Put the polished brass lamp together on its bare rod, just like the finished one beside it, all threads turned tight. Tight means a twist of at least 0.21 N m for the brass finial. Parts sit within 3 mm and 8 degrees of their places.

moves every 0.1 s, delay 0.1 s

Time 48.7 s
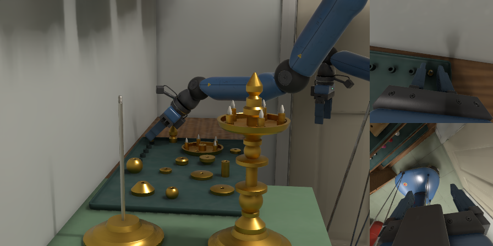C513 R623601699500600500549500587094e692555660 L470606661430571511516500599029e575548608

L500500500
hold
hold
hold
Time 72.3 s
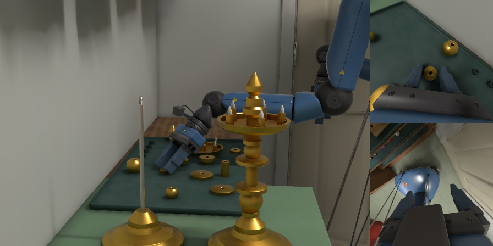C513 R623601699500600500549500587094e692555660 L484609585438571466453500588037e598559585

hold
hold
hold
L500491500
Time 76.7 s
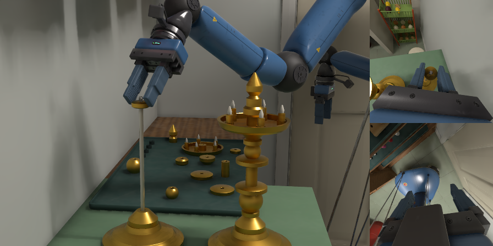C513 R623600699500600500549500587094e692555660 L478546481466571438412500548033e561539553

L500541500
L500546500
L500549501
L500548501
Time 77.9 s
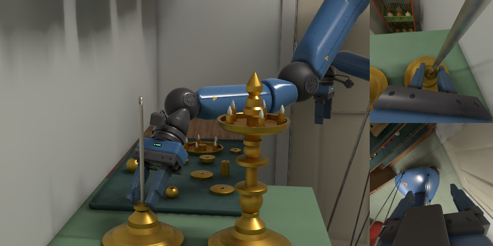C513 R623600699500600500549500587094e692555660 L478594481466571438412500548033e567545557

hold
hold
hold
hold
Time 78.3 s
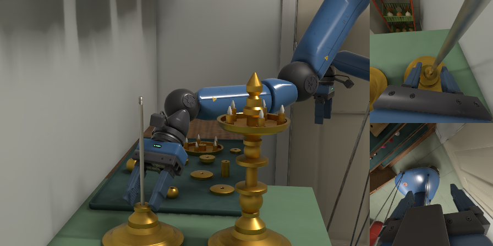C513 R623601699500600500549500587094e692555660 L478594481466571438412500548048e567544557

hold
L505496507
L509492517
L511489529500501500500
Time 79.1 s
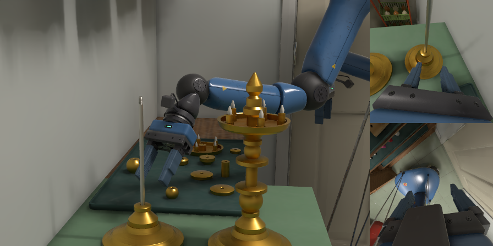C513 R624600699500600500549500587094e692555660 L481587506461571441416500555057e578553569

L486495560500511500500
L486495561500512499500
L486495561500512500500
L486497562500512500500
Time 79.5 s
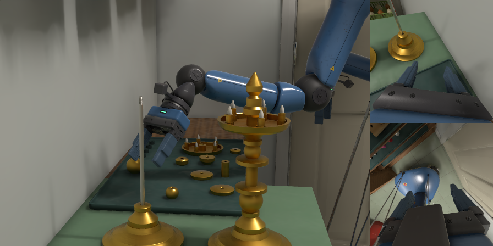C513 R623600699500600500549500587094e692555660 L475585533452570448427500568066e581555577

L486499561500512500500
L486503560501512500500
L487508560501512500500
L487514559500511500500
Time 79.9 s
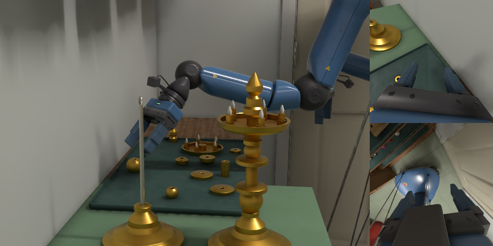C513 R623601699500600500549500587094e692555660 L469586560443571458440500580066e581555582

L487518557500510500500
L489521549501508500500
L492522539501507500500
L495518527500505500500
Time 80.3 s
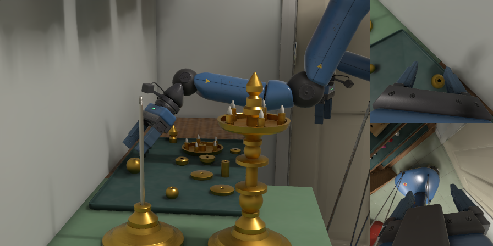C513 R623601699500600500549500587094e692555660 L464594579439571464450500586066e579554587

L497512516
L498506507
L499502502501501500500
hold
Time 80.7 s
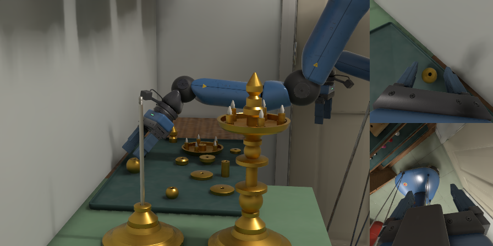C513 R623600699500600500549500587094e692555660 L463598586438571466453500588066e578553589

L501499499500500500500
hold
L500501500
L500510500
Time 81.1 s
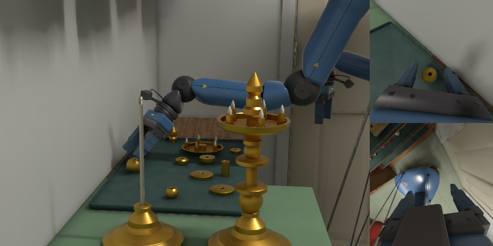C513 R623600699500600500549500587094e692555660 L463598586438571467453500588066e578553589

L501518500
L501520500
L501518500
L500510500
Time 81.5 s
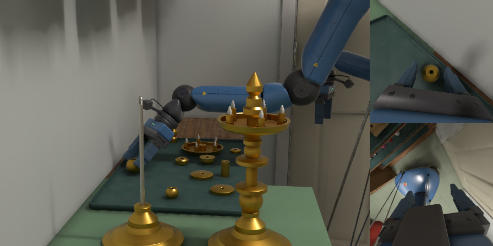C513 R623600699500600500549500587094e692555660 L463607586438571467453500588066e577553589

L500503500
hold
L501500500500500500468
hold
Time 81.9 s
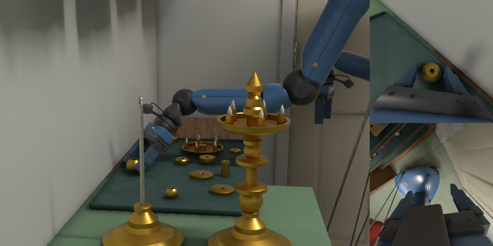C513 R623601699500600500549500587094e692555660 L463608586438571467453500588066e577553589

L500500500
hold
hold
hold
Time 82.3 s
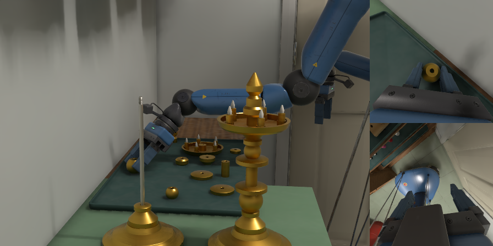C513 R623601699500600500549500587094e692555660 L463608586438571467453500588044e577553589

hold
hold
L500491500
L500479499
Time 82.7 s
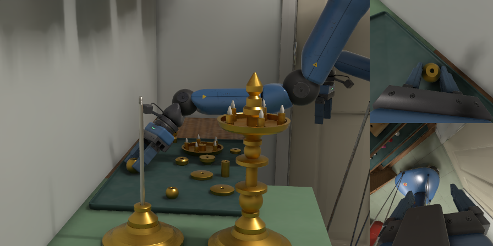C513 R623601699500600500549500587094e692555660 L463608586438571467453500588044e577553589

L500465494500499500500
L504456487500497500500
L507455473500495501500
L509459460500494501500
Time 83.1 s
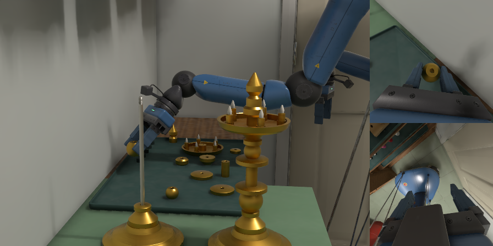C513 R623601699500600500549500587094e692555660 L465590579439571464449500586044e579554587

L510463451499492500500
L510465447499491500500
L510465446500490500500
L511465447500489500500
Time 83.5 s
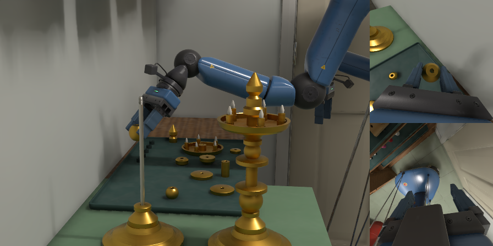C513 R623600699500600500549500587094e692555660 L469577560444571458440500580044e580554583

L511465448499489501500
L511465447499489501500
L512465447499489500500
L511465447499489500500
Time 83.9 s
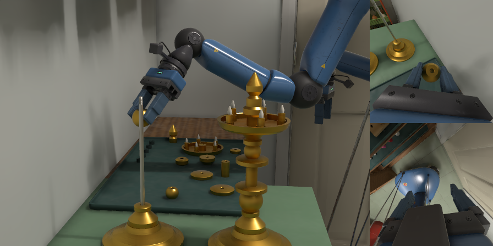C513 R623600699500600500549500587094e692555660 L474560534452571448427500568044e574552576

L511466448500489500500
L512465448500490500500
L512465448499491500500
L511466449499491500500
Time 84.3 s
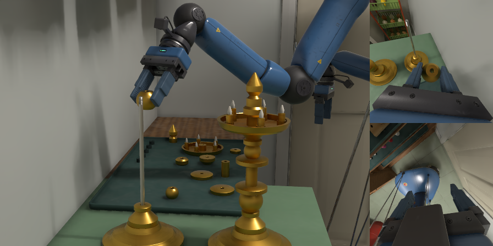C513 R623600699500600500549500587094e692555660 L479546510461571442417500556044e567547566

L510469455500493501500
L509474463500495501500
L507481473499496500500
L504487483
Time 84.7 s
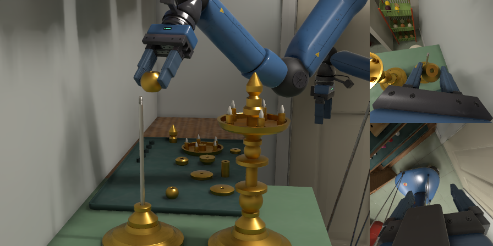C513 R623600699500600500549500587094e692555660 L483536495465571439413500549044e562542559

L502492492500499500500
hold
hold
hold
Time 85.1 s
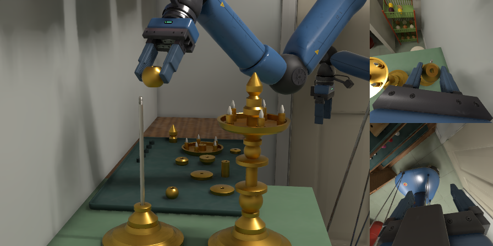C513 R623600699500600500549500587094e692555660 L484534491467571438412500548044e561540556

hold
hold
L501498501
hold
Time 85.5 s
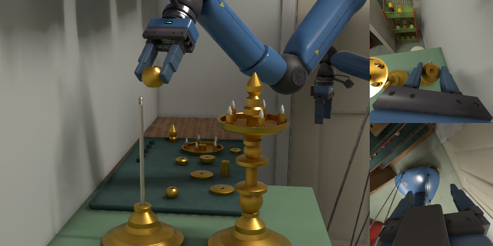C513 R623600699500600500549500587094e692555660 L484534491466571438412500548044e561540556

hold
L495498492
L490498482
L489499479
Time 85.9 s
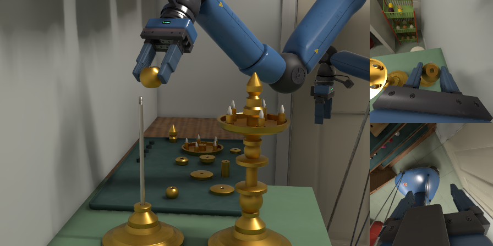C513 R623601699500600500549500587094e692555660 L482533489467571438412500548044e560539555

L491501482
L494503488
L497503495499500501500
L500503499
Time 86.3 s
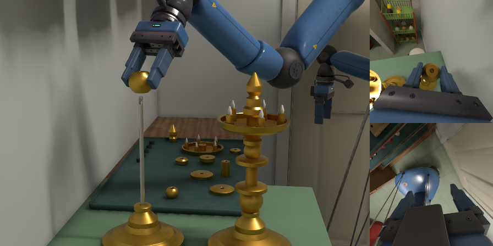C513 R623600699500600500549500587094e692555660 L478535482466571438412500548044e557535551

L501504501
L501504501
L501505500
L501509500
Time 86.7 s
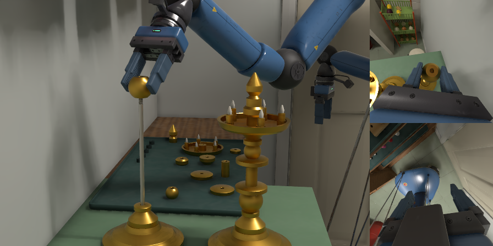C513 R623600699500600500549500587094e692555660 L478538482466571438412500548044e559537552

L501514501
L501522501
L500530501
L501538501
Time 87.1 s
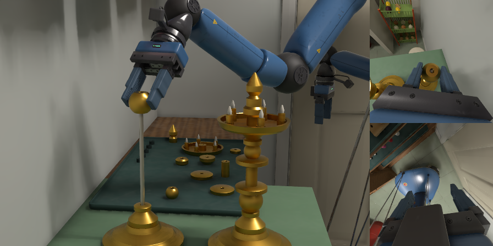C513 R623600699500600500549500587094e692555660 L478548482466571438412500548044e562540554

L501543501
L501546501
L500545501
L501544501
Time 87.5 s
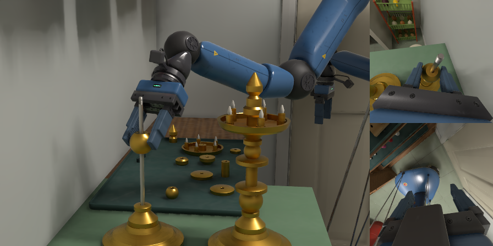C513 R623600699500600500549500587094e692555660 L478569482466571438412500548044e566544556

L501542501
L501537501
L500529501
L501520501
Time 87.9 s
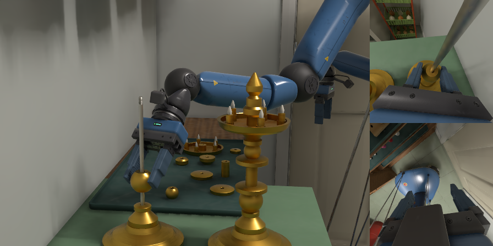C513 R623600699500600500549500587094e692555660 L478586482466571438412500548044e568545557

L501513500500500500516
L501506500
L500501500
hold
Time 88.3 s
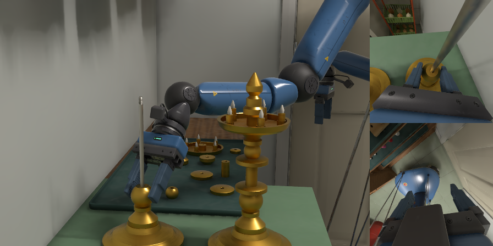C513 R623600699500600500549500587094e692555660 L478590481466571438412500548044e568545557

hold
L501500501
hold
hold
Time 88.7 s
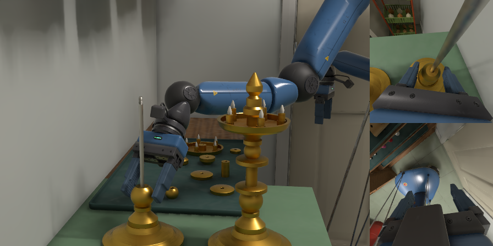C513 R623601699500600500549500587094e692555660 L478590482466570438412500548060e568545557

hold
L505496508
L510492518
L515491530500501500500
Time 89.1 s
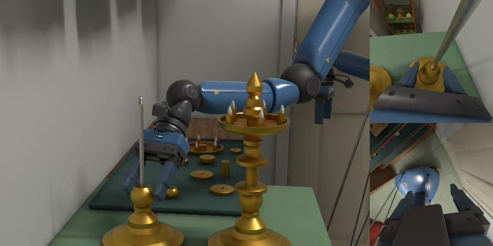C513 R623600699500600500549500587094e692555660 L480588485466571438412500548060e571547560

L518491541500503500520
L520496550500506500500
L520503556500508500500
L520509559500510500500
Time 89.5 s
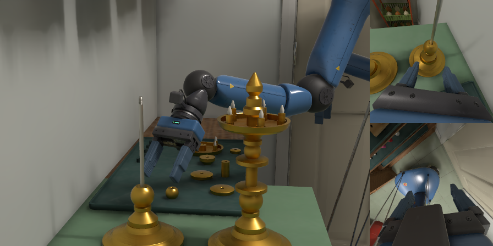C513 R623601699500600500549500587094e692555660 L487586503462571440415500553064e581553568

L519511559500511500500
L518512559500511500500
L518512560500512500500
L518512560500512500500
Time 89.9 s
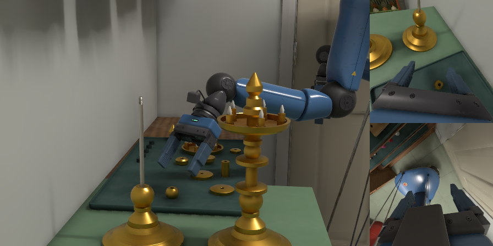C513 R623600699500600500549500587094e692555660 L496591529453570447425500566080e598559578

L518512560500512500500
L518512560500511499500
L517511559500510499500
L515511554501509500500
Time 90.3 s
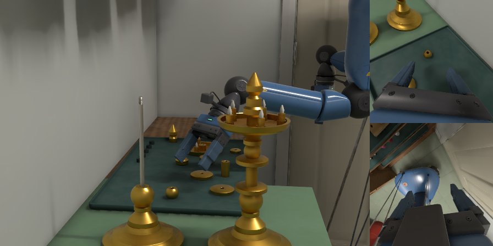C513 R623601699500600500549500587094e692555660 L504596559444571456439501579080e617560582

L513510546501507500500
L510507533500505500500
L507505522500503500500
L503502511
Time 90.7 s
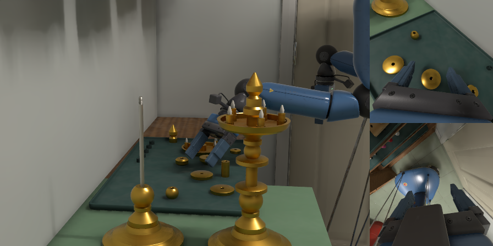C513 R623601699500600500549500587094e692555660 L509599574441570460445501583080e621560580

hold
hold
hold
hold
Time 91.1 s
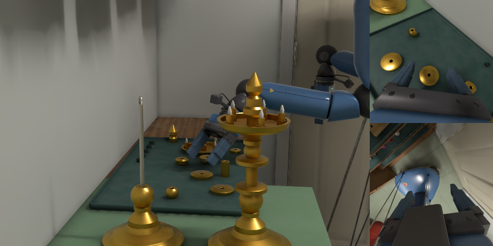C513 R623601699500600500549500587094e692555660 L509599575441571461445500584080e621560579

hold
L499500499
hold
L500500500
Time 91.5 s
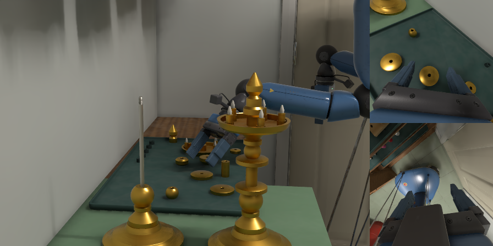C513 R623601699500600500549500587094e692555660 L509599575441571461445500584080e621560580

hold
hold
L500510500
L500520500
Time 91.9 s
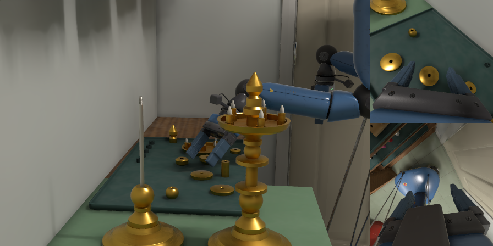C513 R623600699500600500549500587094e692555660 L509600575441571461445500584080e621560580

L500522500
L500518500
L501510500
hold
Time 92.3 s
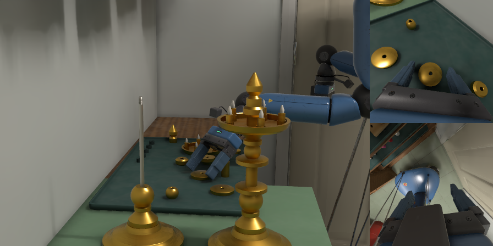C513 R623600699500600500549500587094e692555660 L509609575441571461445500584080e621560580

hold
L500500500500500500468
hold
hold
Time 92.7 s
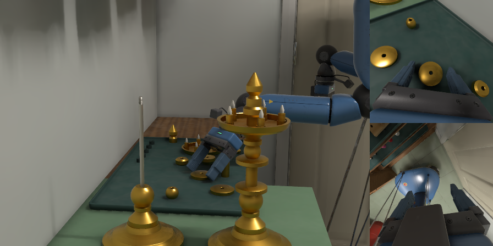C513 R623600699500600500549500587094e692555660 L509609575441571461445500584080e621560580

hold
L500500500
hold
hold
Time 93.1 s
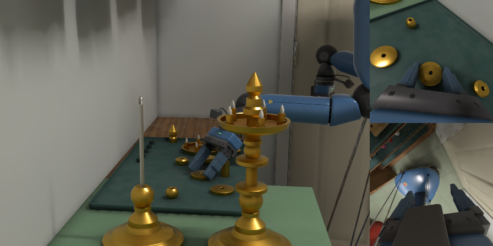C513 R623600699500600500549500587094e692555660 L509609575441571461445500584059e621560580

hold
L500490500
L499478499
L497464494500499500500
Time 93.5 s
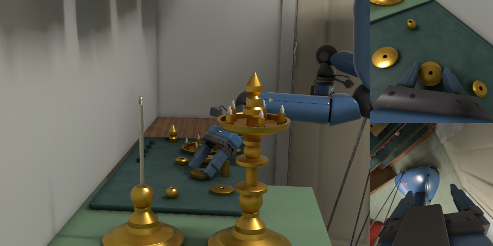C513 R623601699500600500549500587094e692555660 L509605575441571461445500584059e621560580

L496454486500497500500
L491453471500494501500
L486457458500492501500
L484461451500490500500
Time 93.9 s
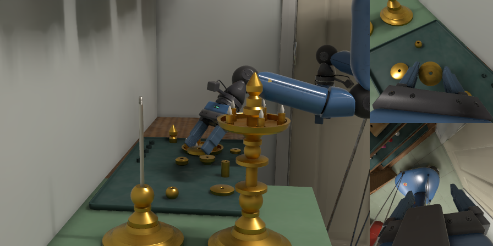C513 R623600699500600500549500587094e692555660 L506588565443571458440500580059e619560581

L483462449499489500500
L483462448499489500500
L484462448500488500500
L484462448500488500500
